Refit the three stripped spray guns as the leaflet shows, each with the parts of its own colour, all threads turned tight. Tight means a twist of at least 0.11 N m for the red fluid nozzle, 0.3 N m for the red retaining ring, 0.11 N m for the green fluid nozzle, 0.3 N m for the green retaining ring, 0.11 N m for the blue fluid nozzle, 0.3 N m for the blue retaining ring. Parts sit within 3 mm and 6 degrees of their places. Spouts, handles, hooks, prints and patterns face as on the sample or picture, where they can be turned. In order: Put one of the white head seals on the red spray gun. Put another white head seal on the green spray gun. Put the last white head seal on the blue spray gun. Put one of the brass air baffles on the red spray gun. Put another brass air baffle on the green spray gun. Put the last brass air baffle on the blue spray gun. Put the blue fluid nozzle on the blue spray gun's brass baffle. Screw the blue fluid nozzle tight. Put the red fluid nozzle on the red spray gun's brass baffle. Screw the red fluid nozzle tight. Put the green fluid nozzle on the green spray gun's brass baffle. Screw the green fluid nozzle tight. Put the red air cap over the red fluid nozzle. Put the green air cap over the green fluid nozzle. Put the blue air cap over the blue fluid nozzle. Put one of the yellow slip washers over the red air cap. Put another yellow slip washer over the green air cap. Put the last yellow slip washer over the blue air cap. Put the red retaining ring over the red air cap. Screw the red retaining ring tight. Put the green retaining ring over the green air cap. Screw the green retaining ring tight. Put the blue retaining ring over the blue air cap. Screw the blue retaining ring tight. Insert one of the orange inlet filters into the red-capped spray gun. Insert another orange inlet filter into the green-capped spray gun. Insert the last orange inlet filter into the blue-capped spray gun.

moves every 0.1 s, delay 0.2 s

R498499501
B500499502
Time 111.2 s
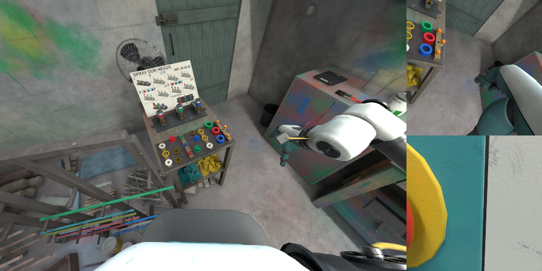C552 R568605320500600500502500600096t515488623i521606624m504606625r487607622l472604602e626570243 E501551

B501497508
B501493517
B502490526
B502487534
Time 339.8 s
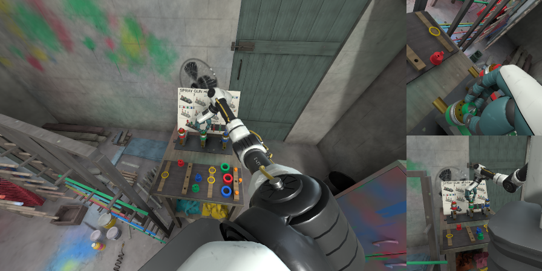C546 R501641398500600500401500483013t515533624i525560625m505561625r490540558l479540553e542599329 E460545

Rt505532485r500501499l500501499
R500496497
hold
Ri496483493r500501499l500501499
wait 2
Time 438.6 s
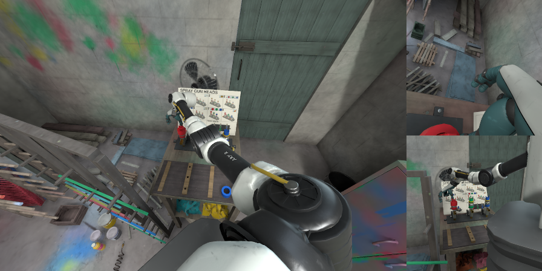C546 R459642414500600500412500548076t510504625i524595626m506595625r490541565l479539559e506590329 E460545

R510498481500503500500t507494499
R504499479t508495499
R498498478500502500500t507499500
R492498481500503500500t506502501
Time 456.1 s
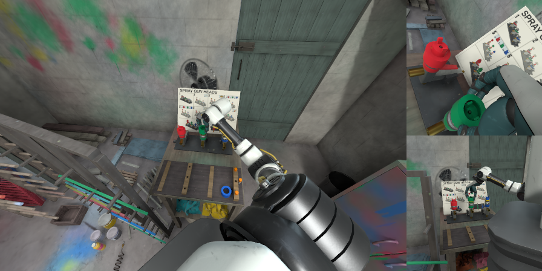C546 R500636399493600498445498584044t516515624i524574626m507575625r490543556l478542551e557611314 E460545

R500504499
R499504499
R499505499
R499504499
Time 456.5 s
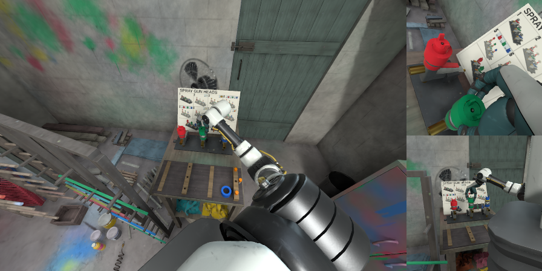C546 R500639399493600498445498584044t516515624i524574626m507575625r490543556l478542551e556612313 E460545

R500504499
R500504498
R500503498t501520496
hold
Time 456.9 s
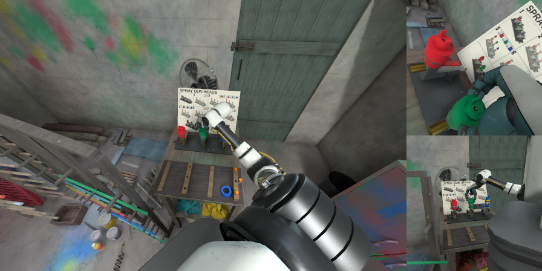C546 R500641399493600498445498584044t516515624i524573626m507575625r490543556l478542551e556613312 E460545

R499498499500500500500
hold
hold
hold
hold
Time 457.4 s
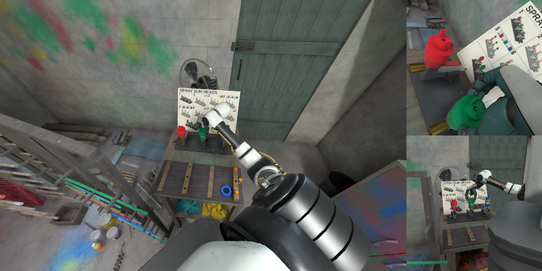C546 R500641399492600498445497584044t515515624i524573626m507575626r490543556l478542551e556613312 E460545

hold
R500499498500502500500
R500499498500512500500
R499499498500524499500
R499499498500531499500
R499499498500533500500
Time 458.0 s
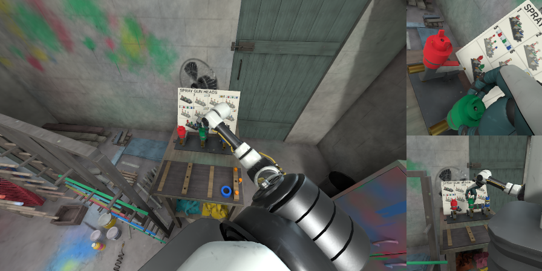C546 R500641399492600499453497588044t514515624i524573626m507575626r490543556l478542551e554615310 E460545

R500499498500533500500
R500499498500533500500
R500499498500533499500
R500499498499531499500
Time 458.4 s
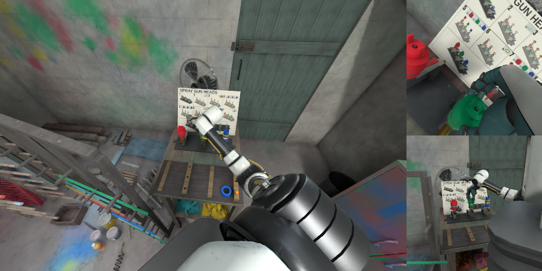C546 R500641399492600502495497600044t513516624i524573626m507576626r490543556l478542551e542621307 E460545

R499499498499520499500
R499499498500509500500t504519497m499490497
R500499497500502500500
hold
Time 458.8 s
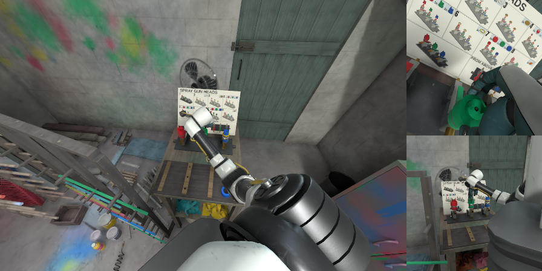C546 R500641399494600504528498596044t513516624i524574626m507576626r490543556l478542551e532622306 E460545

hold
R499498499500500500500
hold
hold
hold
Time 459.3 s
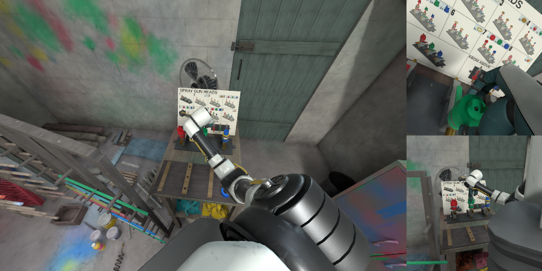C546 R500641399494600505529497596044t514516624i524574626m507576626r490543556l478542551e532622306 E460545

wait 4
Rt503514498i499492498m500493498
Rt501504500i500498500m500498500
Rt500499500i500501500m500501500
Rt500497500i500503500m500503500
Rt500495500i500506500m500505500
Rt501483500i499521499m500518499r500499502l500499501
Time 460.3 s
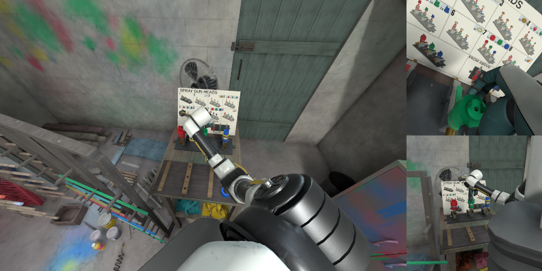C546 R500641399493600505529498596048t514514624i524576626m506578626r490543556l478542551e532622306 E460545

Rt501486500i500518499r500498506l501498505
Ri500511499m500510500r500499504l500499504
Rt500498500i500502500m500502500r500497504l500499503
Rr500498504l501498503
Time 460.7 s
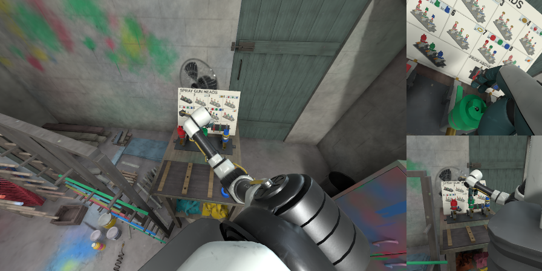C546 R500641399493600504529498596081t515499624i524595625m507595625r490541560l478540555e532622306 E460545

Rl501499503
hold
Rr500501501l500500501
Rr500501501l500500501
Rr500501501l500500501
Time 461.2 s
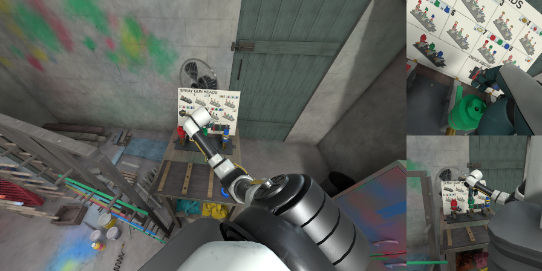C546 R500641399493600504529498596081t515499625i524595626m507594625r490540565l478539559e532622306 E460545

Rr500500501
Rr500500501
hold
R501498498
hold
R501498498
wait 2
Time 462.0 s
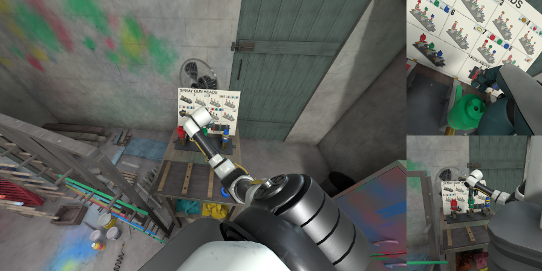C546 R500641399493600505529498596081t515499625i524595626m507594625r490540566l478539559e532622306 E460545

R500498501499500499500
R500499512497500496500
R499500524496500494500
R496500526497499495500
R493500522
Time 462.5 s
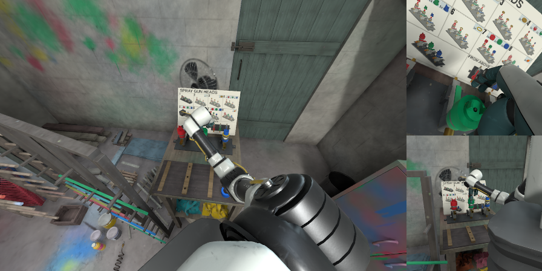C546 R501641402496600502529499596081t515499625i524595626m507594625r490540566l478539559e528619310 E460545

R495498519500500499500t501508501
R499498519t499512502
R506498518t497512502
R512498515501499499500t495512501
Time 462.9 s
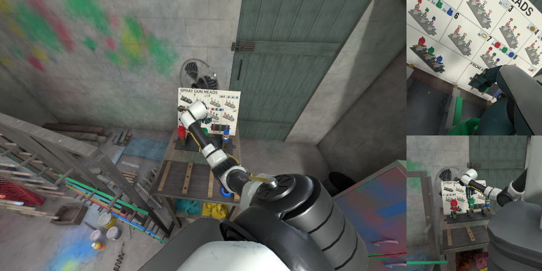C546 R499642411500600499529501596088t519492623i524595626m507594625r490540566l478539559e523614316 E460545

R517498510t493510501
R519499503t490507500
R520499497500499500500t489502500
R518499491500498500500t490498499
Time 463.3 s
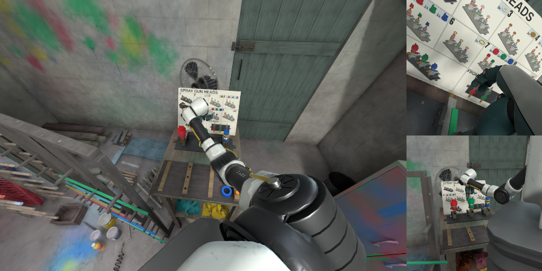C546 R502642416500600499529500596075t521505625i524595626m507594625r490540566l478539559e525611318 E460545

R515499486t492494499
R509499481t495491499
R503499480t498489499
R496499479t501488499
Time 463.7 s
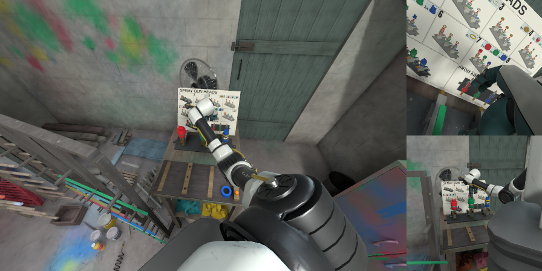C546 R508642413500600500527500596070t510509625i524595626m507594625r490540566l478539559e531614316 E460545

R489499481t504487499
R484499484500499501500t507488499
R480498491t511490499
R479498497t514496500
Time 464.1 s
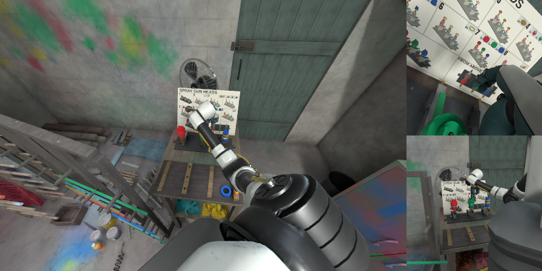C546 R507642407501600499527500596080t504500623i524595626m507594625r490540566l478539559e532617312 E460545

R479499504t514500501
R482498511501500500500t513504502
R488498516t509508502
R495498518t504510501
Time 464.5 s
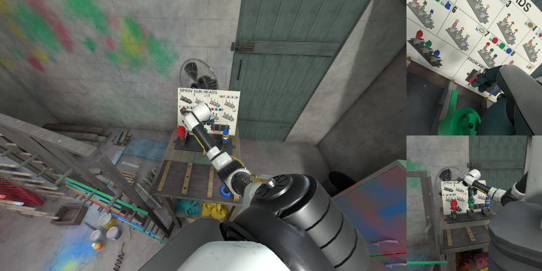C546 R500642407500600499525501597090t515489623i524595626m507594625r490540566l478539559e526617313 E460545

R501498518t500510501
R507498515t496508501
R512498511500499500500t494506501
R516498507t492504501
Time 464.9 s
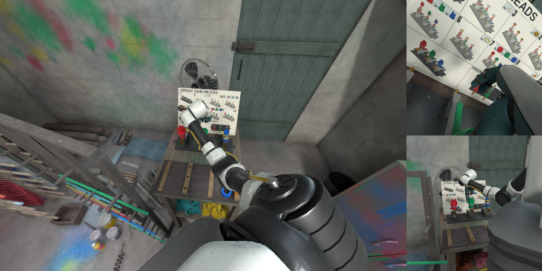C546 R499642413500600500525500597082t524498624i524595626m507594625r490540566l478539559e523612317 E460545

R519498501t491502500
R520499495t489499500
R517499488t488496499
R513499483t488492499
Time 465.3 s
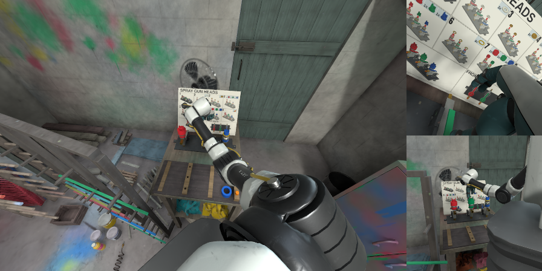C546 R504642416500600500525500597073t522507625i524595626m507594625r490540566l478539559e528612318 E460545

R506500479500498500500t492489499
R500500478t496486498
R492499479t501486498
R487499482t505487499
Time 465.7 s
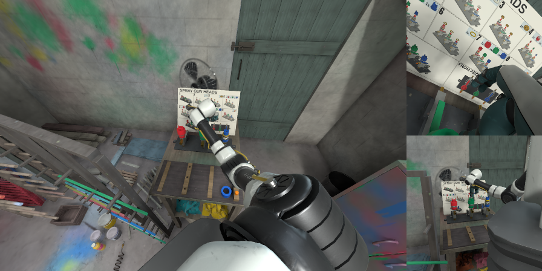C546 R509642411500600500524500597073t508507625i524595626m507594625r490540566l478539559e533615314 E460545

R481499487t508490499
R479499493t511495500
R479499500500500500500t513500501
R481498507t513504502
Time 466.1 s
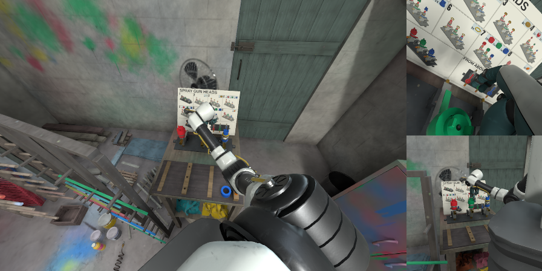C546 R504642406500600500523500597088t506491622i524595626m507594625r490540566l478539559e530618312 E460545

R485498514t511507502
R491499518501500500500t506509502
R498499518t502510501
R504498517500499500500t498510501
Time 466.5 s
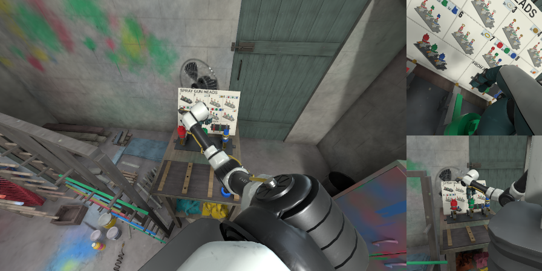C546 R499642409500600499523501597089t521491623i524595626m507594625r490540566l478539559e524615315 E460545

R510497513t495509501
R514497509t493506501
R518498503t491503501
R520499499501499500500t489501500
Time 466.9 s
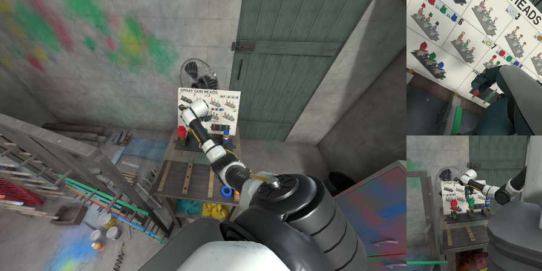C546 R500642415500600499522501598078t524501624i524595626m507594625r490540566l478539559e524612318 E460545

R519499492t488497499
R517500486t488493499
R511500481t491490499
R504500478500499500500t495488498
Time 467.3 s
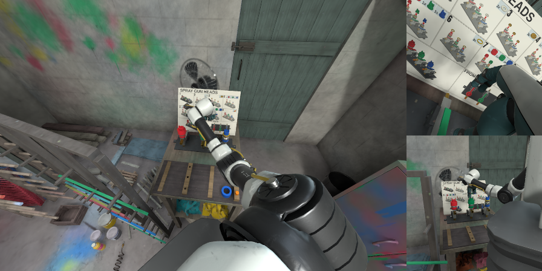C546 R507642415500600500522500598070t516509625i524595626m507594625r490540566l478539559e531613317 E460545

R496499477t499488498
R490499478500499500500t503489498
R484499483t505491499
R479499488t508494500
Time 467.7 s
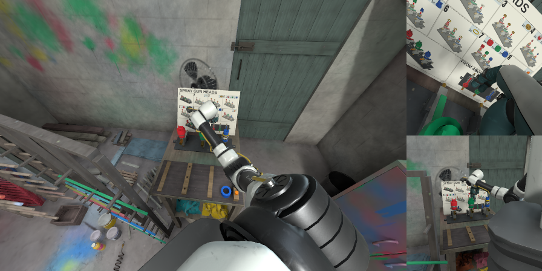C546 R508643408500600500521500598079t506501623i524595626m507594625r490540566l478539559e535617313 E460545

R477498496500500500500t510498501
R478498500t510501501
R488497490500499500500t510504502
R498497477t507506501
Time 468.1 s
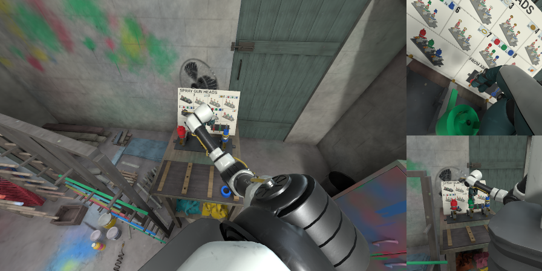C546 R501643405501600500520500598089t510491623i524595626m507594625r490540566l478539559e528618312 E460545

R504498476t501505501
Rt498504501
Rt497502500
R499498499
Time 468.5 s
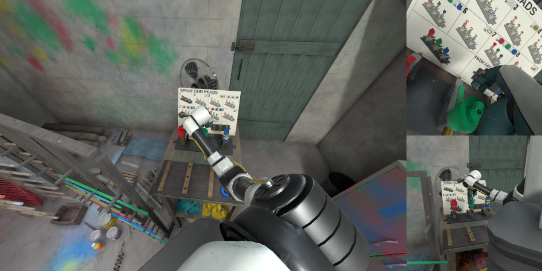C546 R501642399500600500519500598082t518497624i524595626m507594625r490540566l478539559e531621307 E460545

hold
Rt499500500
R499498501
R499498512
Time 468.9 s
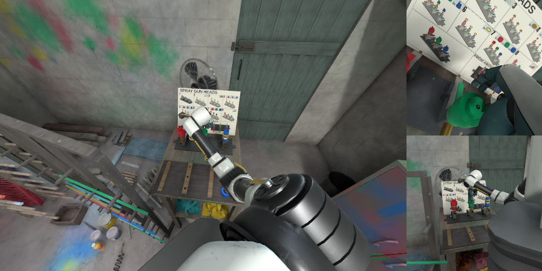C546 R500642399500600500519500598081t516499624i524595626m507594625r490540566l478539559e531621307 E460545

R498498523
R495498525
R492498520
R492498518t500507501
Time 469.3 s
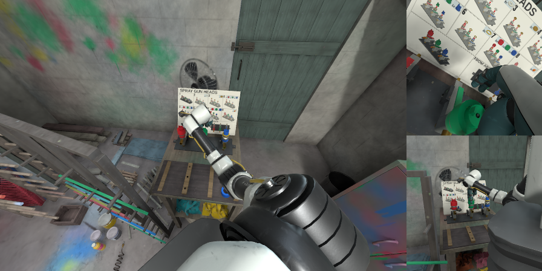C546 R500642405500600499519501598084t515495624i524595626m507594625r490540566l478539559e528618312 E460545

R497498519t499510502
R503498518t497511502
R509498516t495512501
R514498512t492511501
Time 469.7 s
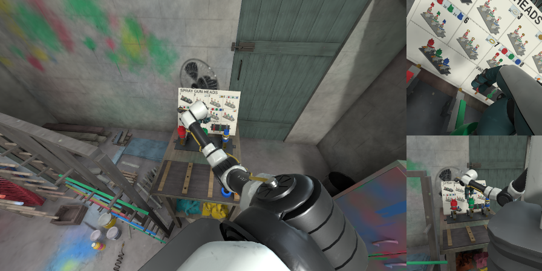C546 R497643412500600499519501598086t520493624i524595626m507594625r490540566l478539559e524614316 E460545

R518498507t490507500
R520499500t489504500
R519500494t489499499
R517500489t491495499
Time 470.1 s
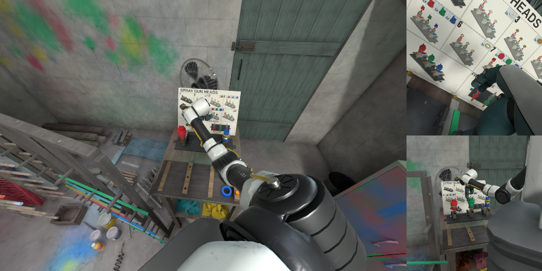C546 R502642416500600500520500598073t519507625i524595626m507594625r490540566l478539559e526612318 E460545

R513499485t493492499
R509499481t496489499
R503499478t499487499
R496499478t503487498
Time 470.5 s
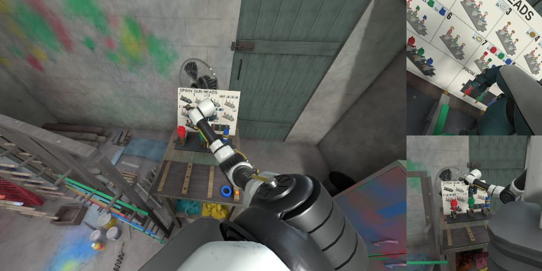C546 R508642413500600500520500598071t509509625i524595626m507594625r490540566l478539559e533614315 E460545

R490499480t506488499
R484499484t508490499
R480499489t510494500
R478499497t511498500
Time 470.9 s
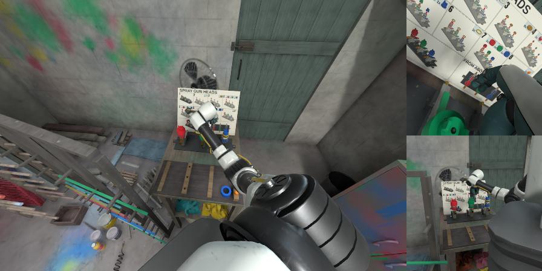C546 R506642407501600500519500598083t506496623i524595626m507594625r490540566l478539559e534618312 E460545

R480499500t509503501
R490498489t507505501
R500497476t504506501
R505497477t498505501
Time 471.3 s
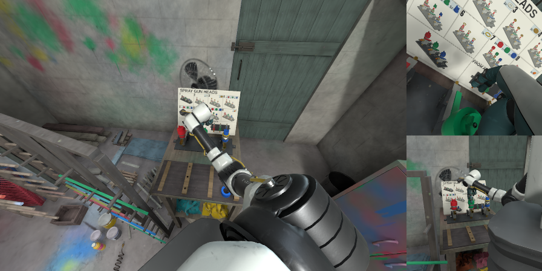C546 R499643405500600500519500598087t517493623i524595626m507594625r490540566l478539559e528619311 E460545

R503497487t496503501
hold
Rt498501500
hold
